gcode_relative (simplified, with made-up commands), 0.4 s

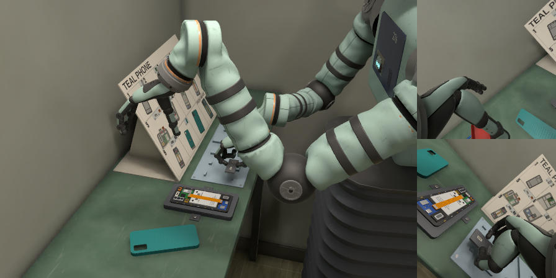R 388 -61 45, 0 -1 -100, 99 -16 0, 11, tips 14 22 90, 14 55 92, 5 37 56. L 535 187 284, 0 0 -100, -100 0 0, 81, tips 13 10 103, 18 -89 104, 3 -90 105. Base. Camera 346 899 695, 9 -86 -51, -99 -11 1

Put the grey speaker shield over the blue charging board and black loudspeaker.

T1 G91 G1 X8.2 Y86.9 Z-3.5 A0.0 B0.0 C0.0 S7.6
T2 G91 G1 X0.0 Y0.9 Z-0.2
